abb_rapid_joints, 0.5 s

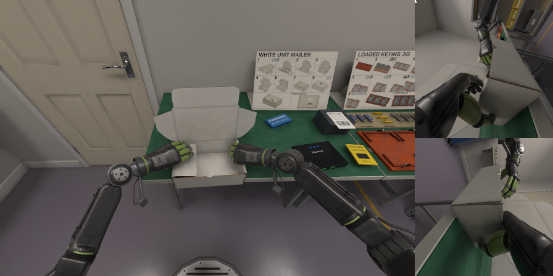R joints 23 40 -38 103 68 -38 -78, 515 -123 33, 70 12 -71, -4 99 14, 5, tips 12 35 124, 21 53 125, 4 56 125, -13 58 122, -28 60 109. L joints 4 21 -10 110 71 -49 -85, 485 102 68, 70 -29 -66, -6 89 -45, 65, tips 15 -8 124, 21 -91 125, 4 -86 125, -12 -88 122, -27 -88 109. Torso joints 446. Base. Head 0 47. Camera 99 0 585, 68 0 -73, 0 -100 0
T_ROB_R: MoveAbsJ [22.9,40.5,-37.6,103.0,68.0,-37.7,-78.0], vmax, fine, tool0;
T_ROB_R: g_MoveTo 4.5;
T_ROB_R: Set_thumb [12.1,34.7,124.2];
T_ROB_R: Set_index [21.4,52.9,124.7];
T_ROB_R: Set_middle [4.5,55.6,124.7];
T_ROB_R: Set_ring [-13.0,57.8,121.6];
T_ROB_R: Set_little [-28.1,59.8,109.4];
T_ROB_L: MoveAbsJ [4.2,20.9,-9.7,110.1,70.8,-48.8,-85.0], vmax, fine, tool0;
T_ROB_L: g_MoveTo 65.3;
T_ROB_L: Set_thumb [15.3,-8.2,123.8];
T_ROB_L: Set_index [21.2,-91.4,125.1];
T_ROB_L: Set_middle [4.0,-85.7,125.1];
T_ROB_L: Set_ring [-12.4,-87.8,122.0];
T_ROB_L: Set_little [-27.1,-87.8,108.9];
Set_torso [445.9];
Set_base [0.0,0.0,0.0];
Set_head [0.0,46.9];

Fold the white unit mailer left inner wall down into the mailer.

T_ROB_R: MoveAbsJ [22.3,40.2,-38.0,102.0,68.9,-36.4,-80.1], vmax, fine, tool0;
T_ROB_R: g_MoveTo 0.0;
T_ROB_R: Set_thumb [18.1,55.7,117.2];
T_ROB_R: Set_index [20.4,43.9,120.7];
T_ROB_R: Set_middle [3.8,52.2,123.0];
T_ROB_R: Set_ring [-12.7,55.1,120.7];
T_ROB_R: Set_little [-27.8,57.8,108.9];
T_ROB_L: MoveAbsJ [10.4,22.7,-15.6,111.6,54.7,-58.0,-73.6], vmax, fine, tool0;
T_ROB_L: g_MoveTo 51.0;
T_ROB_L: Set_thumb [15.2,-18.0,124.3];
T_ROB_L: Set_index [20.8,-84.5,125.3];
T_ROB_L: Set_middle [4.0,-83.3,125.1];
T_ROB_L: Set_ring [-12.4,-82.0,122.0];
T_ROB_L: Set_little [-27.1,-83.9,108.9];
Set_base [0.0,0.1,0.0];
